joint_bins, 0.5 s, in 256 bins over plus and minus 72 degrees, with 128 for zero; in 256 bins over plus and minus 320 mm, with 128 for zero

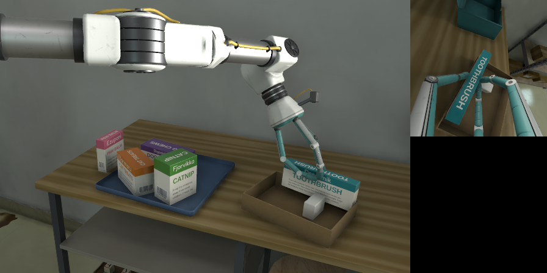R joints 95 64 -104 31 -116 76 -4, 487 -885 89, -23 -57 -78, -93 37 0, 18, tips 0 -32 199, 6 4 198, -6 3 198. Torso joints 258. Base. Camera -368 -848 510, 89 26 -38, 29 -96 4

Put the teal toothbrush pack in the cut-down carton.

123 126 129 124 130 125 128 4 128 128 128 128 128 128 128 128 128 128 128 128 128
